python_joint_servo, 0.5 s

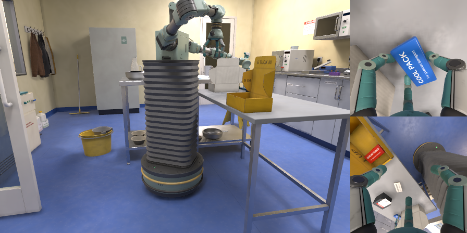R joints 119 49 -99 123 -102 112 70, 379 -217 1115, -4 0 -100, -83 56 3, 105, tips 0 -60 147, 52 30 147, -52 30 147. L joints 74 54 -92 49 -113 86 5, 538 547 823, 0 0 -100, 82 57 0, 67, tips 0 48 147, 32 -21 146, -32 -21 146. Torso joints 387. Base. Camera 624 -1596 1071, -34 91 -25, 94 34 -1
right.servo_j([2.076, 0.861, -1.720, 2.139, -1.778, 1.961, 1.213])
right.gripper.move(0.105)
right.move_thumb(0.000, -0.060, 0.147)
right.move_index(0.052, 0.030, 0.147)
right.move_middle(-0.052, 0.030, 0.147)
left.servo_j([1.293, 0.934, -1.606, 0.853, -1.966, 1.501, 0.082])
left.gripper.move(0.067)
left.move_thumb(0.000, 0.048, 0.147)
left.move_index(0.032, -0.021, 0.146)
left.move_middle(-0.032, -0.021, 0.146)
torso.move(0.387)
base.move(0.000, 0.000, 0.000)

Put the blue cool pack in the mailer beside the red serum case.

right.move_thumb(0.000, -0.061, 0.147)
right.move_index(0.052, 0.031, 0.147)
left.servo_j([1.494, 1.051, -1.662, 0.953, -2.032, 1.700, -0.015])
left.gripper.move(0.052)
left.move_thumb(0.000, 0.035, 0.145)
left.move_index(0.029, -0.012, 0.144)
left.move_middle(-0.029, -0.012, 0.144)
